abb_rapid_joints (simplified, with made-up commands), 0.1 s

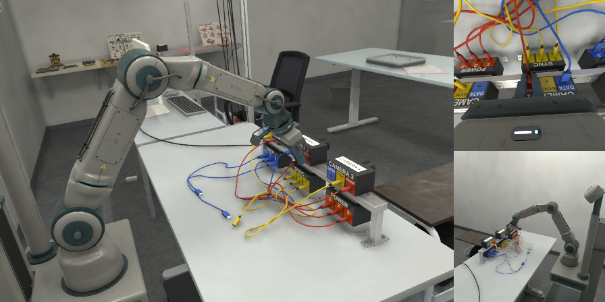R joints 4 28 10 91 -11 36 11, 691 34 140, 44 0 -90, 0 100 0, 9. Torso joints 344. Base. Camera 166 -804 609, 30 87 -40, 93 -37 -9
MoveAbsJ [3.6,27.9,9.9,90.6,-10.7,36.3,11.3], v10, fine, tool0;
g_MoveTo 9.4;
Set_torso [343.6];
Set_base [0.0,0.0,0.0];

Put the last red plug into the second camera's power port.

MoveAbsJ [3.4,29.4,9.8,88.6,-10.9,36.2,11.2], v80, fine, tool0;
g_MoveTo 0.5;
Set_base [-0.1,0.0,0.0];
